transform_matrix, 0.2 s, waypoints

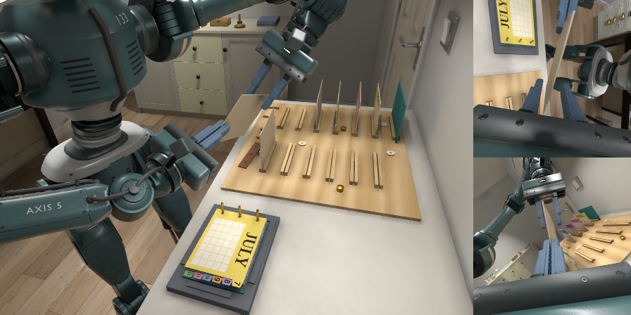R 403 34 231, 0 100 10, 89 4 -45, 2. L 406 151 250, -39 -44 -81, -89 -4 46, 32. Base. Camera 768 -346 521, -54 62 -56, 78 63 -6
right matrix: 0.453 0.892 0.005 0.403 -0.088 0.040 0.995 0.034 0.887 -0.451 0.097 0.231; gripper: 0.002
left matrix: 0.236 -0.889 -0.393 0.406 -0.896 -0.042 -0.443 0.151 0.377 0.456 -0.806 0.250; gripper: 0.032
base: 0.000 0.000 0.000

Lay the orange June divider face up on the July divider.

right matrix: 0.453 0.891 0.004 0.402 -0.087 0.040 0.995 0.033 0.887 -0.451 0.096 0.229; gripper: 0.000
left matrix: 0.234 -0.888 -0.395 0.407 -0.896 -0.039 -0.443 0.152 0.378 0.457 -0.805 0.252
